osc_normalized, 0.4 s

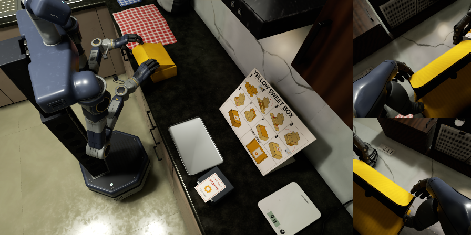R 420 59 114, 78 32 -53, 49 20 85, 55, tips 14 19 124, 21 89 125, 4 89 125, -13 90 122, -27 89 109. L 420 268 109, 78 -32 -54, -50 20 -84, 68, tips 15 -7 125, 21 -91 125, 4 -89 125, -13 -88 122, -27 -89 109. Base. Camera 114 -841 1067, 25 48 -84, 89 -46 0

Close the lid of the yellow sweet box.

[0.102, -0.033, 0.209, -0.059, 0.145, -0.013, -0.62, -0.002, -0.038, -0.006, 0.000, 0.000, 0.000, 0.000, 0.000, 0.000, 0.000, 0.000, 0.000, 0.000, 0.009, -0.002, 0.103, 0.035, 0.206, 0.059, 0.146, -0.012, -0.48, 0.000, 0.000, 0.000, 0.000, 0.010, 0.001, 0.000, -0.008, 0.000, 0.000, 0.000, 0.000, -0.003, -0.008, -0.005, 0.000, 0.000, 0.000]
